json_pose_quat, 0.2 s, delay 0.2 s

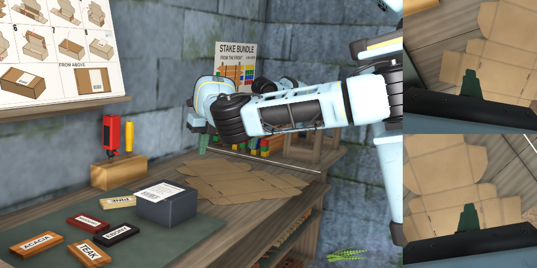R 558 -151 119, 17 -7 -98, -46 -89 -2, 0. L 616 71 129, 17 -10 -98, -46 -89 1, 0. Base. Camera -93 1075 466, 56 -79 -23, -81 -59 6
{"right": {"position": [0.558, -0.151, 0.119], "rotation": [0.015, 0.967, -0.237, 0.092], "gripper": 0.000}, "left": {"position": [0.616, 0.071, 0.129], "rotation": [0.029, 0.967, -0.234, 0.097], "gripper": 0.000}, "base": [0.000, 0.000, 0.000]}

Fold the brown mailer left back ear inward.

{"right": {"position": [0.562, -0.148, 0.063], "rotation": [0.015, 0.967, -0.236, 0.092]}, "left": {"position": [0.617, 0.070, 0.068]}}
